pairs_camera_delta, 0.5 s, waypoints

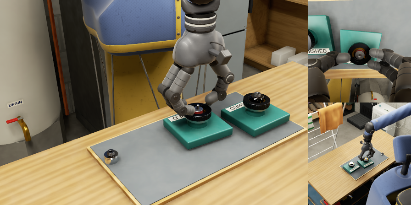R 95 9 830, 3 87 49, -88 26 -40, 39, tips 0 -32 158, 15 30 160, -15 30 160. Camera 494, -3 -87 -49

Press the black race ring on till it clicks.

position x=+0 y=+13 z=+8 rotation rx=+0.1 ry=+0.1 rz=+0.0 grip=-1 thumb thumb_x=+0 thumb_y=+0 thumb_z=+0 index index_x=+0 index_y=+0 index_z=-1 middle middle_x=+0 middle_y=+0 middle_z=+1
